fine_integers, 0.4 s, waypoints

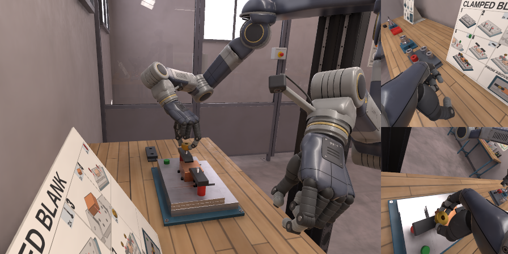R 395 -206 946, 0 0 -100, -34 94 0, 25, tips 16 26 124, 24 66 125, 7 66 125, -10 43 56, -22 42 51. L 560 223 986, 30 -30 -91, -70 -71 0, 22, tips 17 -21 106, 17 -72 108, 6 -44 74, -10 -41 66, -21 -39 59. Base. Camera 871 383 1212, -62 -74 -27, -77 63 3
39489,-20578,94555,5461,-30920,-28,2456,1569,2636,12377,2358,6571,12538,657,6614,12508,-995,4326,5574,-2172,4155,5116,56033,22254,98627,26944,-11083,5990,2150,1686,-2141,10632,1658,-7211,10782,620,-4371,7382,-964,-4056,6621,-2111,-3900,5942,0,0,0

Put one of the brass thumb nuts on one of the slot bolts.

39503,-20593,93659,5446,-30918,-16,957,1713,3923,12026,2255,5883,12350,640,6016,12305,-1034,4286,5562,-2109,4080,5150,56035,22262,98631,26942,-11083,6003,2197,1689,-2133,10633,1640,-7232,10761,621,-4373,7385,-966,-4059,6637,-2105,-3951,5856,3,3,2
